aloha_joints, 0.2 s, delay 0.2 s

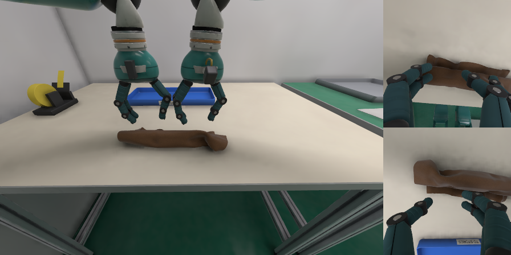R joints 95 36 -81 87 88 -77 -27, 487 -16 63, 0 6 -100, -15 99 6, 56, tips 0 -37 145, 12 36 147, -12 36 147. L joints 84 47 -69 95 -99 86 -20, 492 116 63, 1 -1 -100, 9 -100 1, 56, tips 0 37 145, 12 -37 147, -12 -36 147. Torso joints 461. Base. Head 0 34. Camera 195 0 225, 83 0 -56, 0 -100 0
[1.458, 0.820, -1.198, 1.652, -1.731, 1.506, -0.356, 0.45, 0.000, 0.037, 0.145, 0.012, -0.037, 0.147, -0.012, -0.036, 0.147, 1.660, 0.626, -1.414, 1.527, 1.539, -1.336, -0.477, 0.44, 0.000, -0.037, 0.145, 0.012, 0.036, 0.147, -0.012, 0.036, 0.147, 0.461, 0.000, 0.000, 0.000, 0.001, 0.600]

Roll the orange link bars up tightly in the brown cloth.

[1.468, 0.822, -1.205, 1.617, -1.715, 1.491, -0.673, 0.45, 0.000, 0.037, 0.146, 0.012, -0.036, 0.147, -0.012, -0.036, 0.147, 1.666, 0.631, -1.424, 1.516, 1.534, -1.314, -0.211, 0.44, 0.000, -0.037, 0.145, 0.012, 0.036, 0.147, -0.012, 0.036, 0.146, 0.460, 0.000, 0.000, 0.000, 0.002, 0.599]
